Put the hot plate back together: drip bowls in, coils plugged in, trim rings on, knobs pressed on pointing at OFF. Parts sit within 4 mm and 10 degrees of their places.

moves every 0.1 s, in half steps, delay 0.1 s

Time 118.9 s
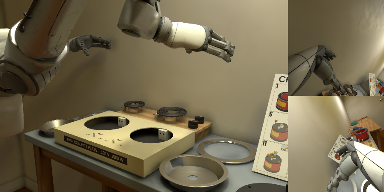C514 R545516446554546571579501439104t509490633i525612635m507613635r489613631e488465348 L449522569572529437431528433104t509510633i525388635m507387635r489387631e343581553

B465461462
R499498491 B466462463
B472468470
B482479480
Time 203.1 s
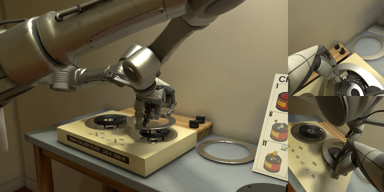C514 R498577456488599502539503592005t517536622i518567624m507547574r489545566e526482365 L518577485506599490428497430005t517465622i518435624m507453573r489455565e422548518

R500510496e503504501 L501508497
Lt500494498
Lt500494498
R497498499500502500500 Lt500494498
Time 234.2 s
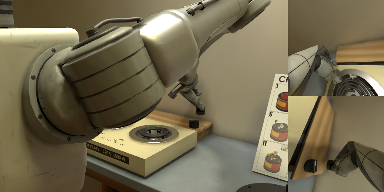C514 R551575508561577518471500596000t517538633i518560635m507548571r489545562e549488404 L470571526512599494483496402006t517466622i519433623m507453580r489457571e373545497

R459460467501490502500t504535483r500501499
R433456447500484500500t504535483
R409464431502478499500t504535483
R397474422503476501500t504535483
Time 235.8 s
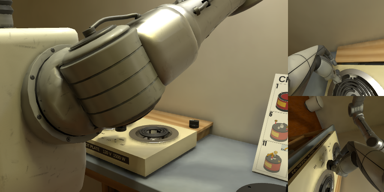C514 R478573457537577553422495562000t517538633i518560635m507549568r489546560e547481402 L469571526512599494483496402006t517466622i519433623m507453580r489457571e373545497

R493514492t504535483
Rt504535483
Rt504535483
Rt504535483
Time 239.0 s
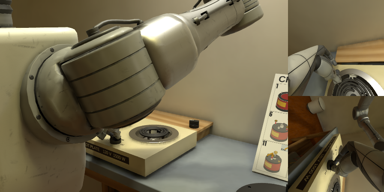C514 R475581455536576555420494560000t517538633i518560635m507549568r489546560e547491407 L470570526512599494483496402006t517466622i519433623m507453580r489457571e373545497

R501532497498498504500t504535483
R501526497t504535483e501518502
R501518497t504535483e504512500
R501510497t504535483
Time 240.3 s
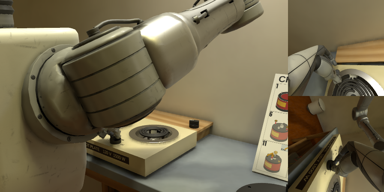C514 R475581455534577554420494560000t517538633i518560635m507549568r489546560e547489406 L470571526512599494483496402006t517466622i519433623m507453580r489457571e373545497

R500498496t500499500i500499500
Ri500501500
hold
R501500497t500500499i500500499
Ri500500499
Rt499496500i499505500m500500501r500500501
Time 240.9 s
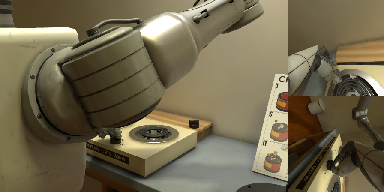C514 R475581455534577554420494559004t516536633i518562635m507549568r489546560e547489406 L469571526512599494483496402006t517466622i519433623m507453580r489457571e373545497

Rt499492500i499510500m500501504r500498505
Rt499493501m500499507r500499506
Rt499497501i499505500m500498508r500499506
Rm500498506r500499506 Lt500501501i499498502
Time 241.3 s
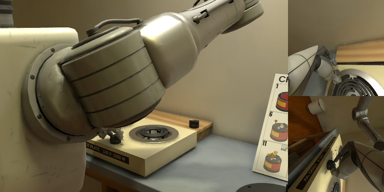C514 R475581455534577554420494559015t515529634i517572635m507548575r489545566e547489406 L469571526512599494483496402006t517466622i519433623m507453580r489457571e373545497

Rm500500502r500499505 Lt498508507i498488509
Rm500500502 Lt495524512i497472512
Rm500500502 Lt493537510i497466509
Lt494534504i500471503
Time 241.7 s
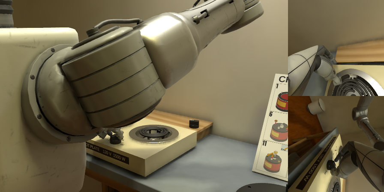C514 R475581455534577554420494559014t515529634i516572635m507547578r489544571e547489406 L469571526512599494483496402041t512487635i515406636m507453580r489457571e373545497

Rm499500502
Li502491498
Lt499504499i500495499
hold
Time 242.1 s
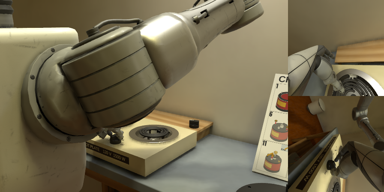C514 R475581455534577554420494559014t515529634i516572635m506547580r489544571e547489406 L469571526512599494483496402071t509508634i517388634m507453580r489457571e373545497

hold
R499488498 Lt501497500i500508501
R499476498 L502496496t501493501i500510501
R501462497 L514492492t501490500i500510500
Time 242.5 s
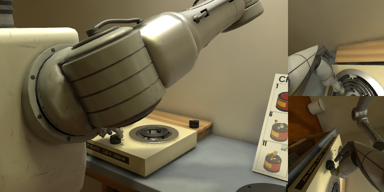C514 R475579455534577554420494559014t515529634i516572635m506547580r489544571e547488406 L470571526512599494483496402067t509507634i516394636m507453580r489457571e373545497

R502452496 L528490485502502499500t502490500i500506499
R507448496500502500500 L551490476501504497500t502490500i500505499
R519450496501504502500 L569492467500506496500t502490500i500507500e563508511
R548464494501506506500 L580494463500506496500t502489500i500510500
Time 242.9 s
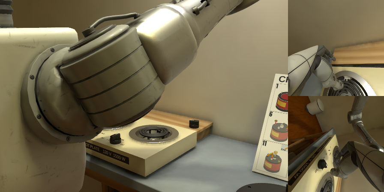C514 R477568455535577554421494561014t515529634i516572635m506547580r489544571e548477400 L479569522513599493481496402048t511493634i516405635m507453580r489457571e383546498

R576478494501508509500 L583496464500506496500t502489500i500511500
R589488493502510511500 L583498464500506496500t502489500i500511500
R588490491502512511500 L580500463501506495500t501491500i500511500
R585492490502512511500 L579500464501506495500t501492500i500511500
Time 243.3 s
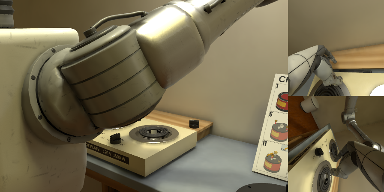C514 R492565454533578553425488565014t515529634i516572635m506547580r489544571e558476388 L495569516516598493477496403030t513482634i516417636m507453580r489457571e395548499

R584494491502512511500 L579500464501506495500t501493500i500506500
R586494492503510510500e555524413 L580502463501506495500t501493500i500506500e572504491
R589494493503510510500e553528410 L581504465501506495500t500492498i501513497m500500499r500500499
R588496491502512511500e541522417 L580504466500506496500t500502500i500502500m500499500r500500499
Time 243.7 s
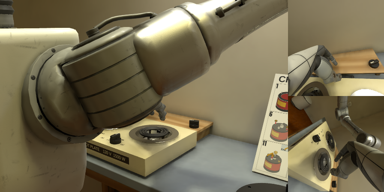C514 R510564452531580552431481570014t515529634i516572635m506547580r489544571e571479370 L512570509519598492472498404017t515473634i516426636m507453580r489457571e410550498

R586496492502512511500e529512424 L579504464499506494500t500501500i500499500r499500500
R586498492503512510500 L577504465500506493500t500494499i501505499r500500499
R585498493503510510500 L575506466501506495500t502478494i503522493m500500497r500499497
R586498492503510510500 L574508467501506495500t500500501i499498501m500501500r501500501
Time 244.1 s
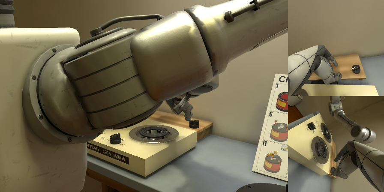C514 R529564451529581550439475576014t515529634i516572635m506547580r489544571e578482352 L530571501521597491468498405010t515469633i517433634m507452580r489457570e425551495

R585500493503512510500e514520442 L564510471501504495500
R579502494504512507500e514526450 L544508480
R570504495504510507500 L525508487501502497500
R548506494503506505500 Lt500501500i500498500
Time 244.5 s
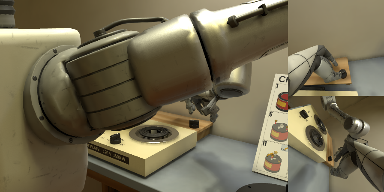C514 R547565449528582550447469579014t515529634i516572635m506547580r489544571e581486339 L542573496523597491466500406014t515471634i516429636m507453580r490457572e437552490

R526506496 L499500498
R509502499500502500500
R500500500
hold
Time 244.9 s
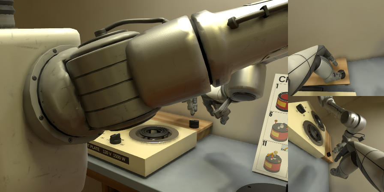C514 R553566449527582550450467580014t515529634i516572635m506547580r489544571e582488335 L543574496524597491465500406014t515471634i516428636m507453580r490457572e437552490

hold
R497498499
hold
R496498500 L496498500
R494498501 L494498501
R494498501 L494498501
hold
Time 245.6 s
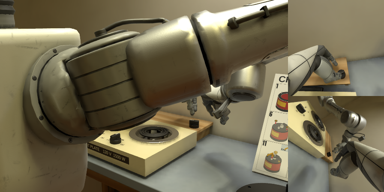C514 R552566449527582550450467580014t515529634i516572635m506547580r489544571e582488335 L543574496524597491465500406014t515471634i516428636m507453580r490457572e437552490

hold
L499508498
L499518498
L499526498
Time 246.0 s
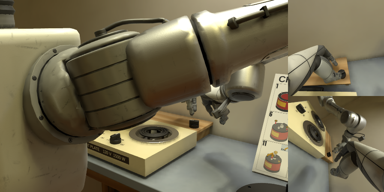C514 R552566449527582550450467580014t515529634i516572635m506547580r489544571e582488335 L543575496524597491465500406014t515471634i516428636m507453580r490457572e437553490

L500528500e498510497
L500526500501500497500
L500522500t500498500i500503500
L499516498t501495500i500506500
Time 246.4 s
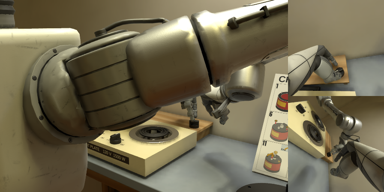C514 R552566449527582550450467580014t515529634i516572635m506547580r489544571e582488335 L543581496524597491465500406014t515471634i516428636m507453580r490457572e436555489

L499510498i500506500
L497504499t501496500i501506500
Lt501496500i501506500
Li501506500
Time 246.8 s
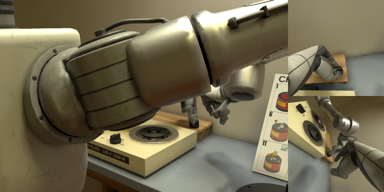C514 R552566449527582550450467580014t515529634i516572635m506547580r489544571e582488335 L544584496525596491465500406007t516466634i517434636m507453580r490457572e436557488

Lt500496500i500506500
Lt500496500i500505500
Lt501487496i502514495m500500499r500500498
L497498499t503473489i506527486m500500497r500500497
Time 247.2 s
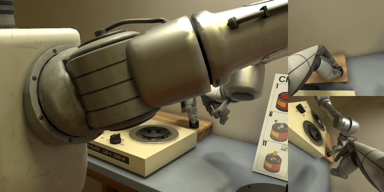C514 R552566449527582550450467580014t515529634i516572635m506547580r489544571e582488335 L544583496525596491465500406002t516464635i517439637m507453580r490457572e436557488

L497492499t505462480i508537477m500500496r500500497
L497484499t505463481i508536478r500500497
L497472499t505463482i508537479m500500497r500500497
L497464499t504463482m500500497r500500497
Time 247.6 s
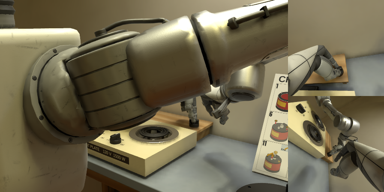C514 R552566449527582550450467580014t515529634i516572635m506547580r489544571e582488335 L544582496525596491465500406000t517462634i517441635m507453576r490457568e436556489

L497464499t504463482m500500497r500500497
L497470499t504464482i508538478m500500497r500500497
L497480499t504464482m500500497r500499497
Lt504464482m500500497r500499497
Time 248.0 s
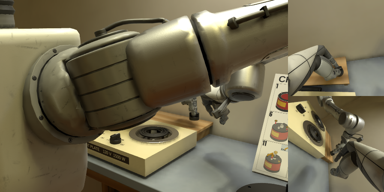C514 R552566449527582550450467580014t515529634i516572635m506547580r489544571e582488335 L544576496525596491465500406000t517461634i517440636m507453573r490456564e437553489

L497498499t504464482m500500497
Lt504464482m500499497r499499498
L497496499t504464482
L493486497500502500500t504464482r499498499
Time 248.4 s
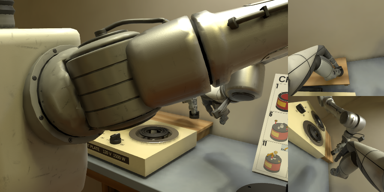C514 R552566449527582550450467580014t515529634i516572635m506547580r489544571e582488335 L544575496525596491465500406000t517461634i518440636m507452569r489455561e437553490

L485472495500508500500t504464482m500499499
L460462489500524500500t504464482e459480525
L436460483500540500500t504464482
L417466478500550500500t504464482
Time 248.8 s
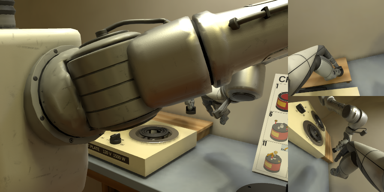C514 R553566449527582550450467580014t515529634i516572635m506547580r489544571e582488335 L538569494523597489454501411000t517461634i518440636m507451568r489453560e433551492

L411476477500556500500t504464482
L407484474500560500500t504464482
L409490473500560500500t504464482
L409494473500558500500t504464482
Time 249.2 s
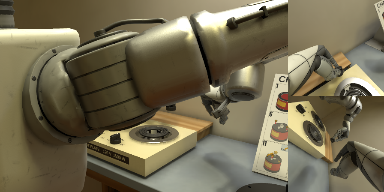C514 R552566449527582550450467580014t515529634i516572635m506547580r489544571e582488335 L517564488516597481419502441000t517461634i518440636m507451568r489453560e406548499

L409498473497558499500t504464482
L409500473497560499500t504464482
L411502472498560501500t504464482
L410506471498558501500t504464482
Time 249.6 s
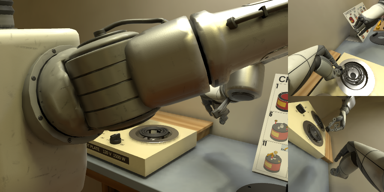C514 R552566449527582550450467580014t515529634i516572635m506547580r489544571e582488335 L498565482507597476402503480000t517461634i518440636m507451568r489453560e385543500

L410508471497558499500t504464482
L410512471497560499500t504464482
L410514471498560501500t504464482
L410518471498560501500t504464482
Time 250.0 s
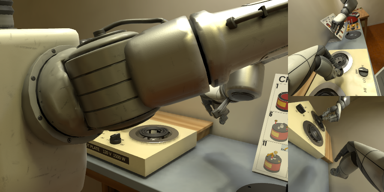C514 R552566449527582550450467580014t515529634i516572635m506547580r489544571e582488335 L481567477499597475401503517000t517461634i518440636m507451568r489453560e373540498

R499498498 L412522471497558499500t504464482
L422528475497552499500t504464482
L435532478498542501500t504464482
L458530485499528503500t504464482
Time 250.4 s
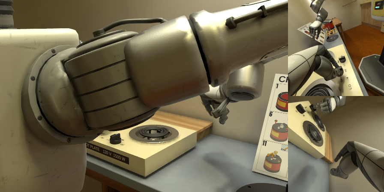C514 R552566449527582550450467580014t515529634i516572635m506547580r489544571e582488336 L464572472491597477415505553000t517461634i518440636m507451568r489453560e363539495

L478524490499516503500t504464482
L492512495t504464482
Lt503464482
L499500498t503464482
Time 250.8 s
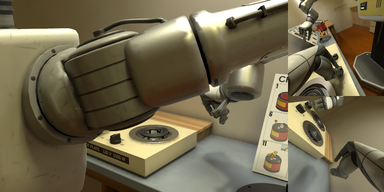C514 R552566449527582550450467580014t515529634i516572635m506547580r489544571e582488336 L459577470487597477421504561000t517461634i518440636m507451568r489453560e362541493

Lt503464482
Lt503464482
Lt503464482
Lt503464482
L501498497t503464482
Lt503464482i508538477
Lt503464482
Lt503464482
Lt503464482
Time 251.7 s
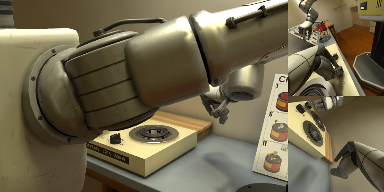C514 R552566449527582550450467580014t515529634i516572635m506547580r489544571e582488336 L459577470487597477421504561000t517461634i518440636m507451568r489453560e362541494

Lt503464482
L499500498499500498500t503464482
L496504498t503464482
L496506498499498498500t503464482
L499508498t503464482
L499510498t503464482
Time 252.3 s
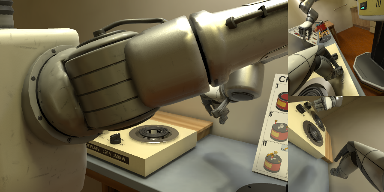C514 R552566449527582550450467580014t515529634i516572635m506547580r489544571e582488336 L459578470488596477421505561000t517461634i518440636m507451568r489453560e361542493

L499510498t503464482
L499510498t503464482
L499506498t503464482
L499502498t503464482
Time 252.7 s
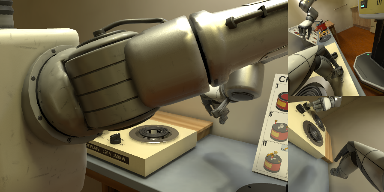C514 R552566449527582550450467580014t515529634i516572635m506547580r489544571e582488336 L459580470488596476421505561000t517461634i518440636m507451568r489453560e361543493

Lt503464482
Lt503464482
Lt503464482
L499504498t503464482
L499508498t503464482
L499514498t503464482
L499520498t503465483
L498526497t505464482i508538478
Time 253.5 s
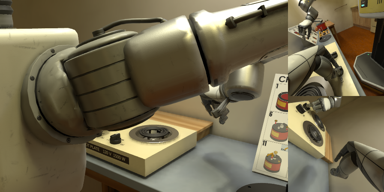C514 R552566449527582550450467580014t515529634i516572635m506547580r489544571e582488336 L459581470488597477421505561000t517461633i518440636m507451568r489453560e361543493

L499528498t505464482
L499532498t505464482
Lt504464482
L499526498t504464482
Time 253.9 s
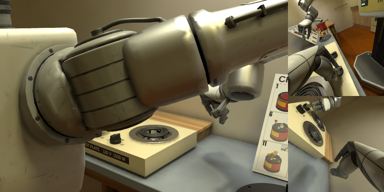C514 R552565449527582551450467580014t515529634i516572635m506547580r489544571e582488336 L459581470488597477421505561000t517461633i518440636m507451568r489453560e361543493

L499518498t504464482
L499510498t505464482
L499502498t505464482
L499496498t505464482
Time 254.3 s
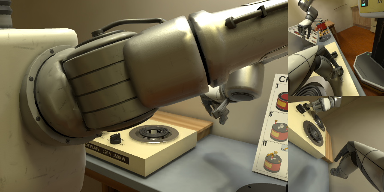C514 R552566449527582550450467580014t515529634i516572635m506547580r489544571e582488336 L459581470488597477421505561000t517461633i518440636m507451568r489453560e361543493

L499494498t504464482
L499492498t505464482
Lt504464482
Lt504464482
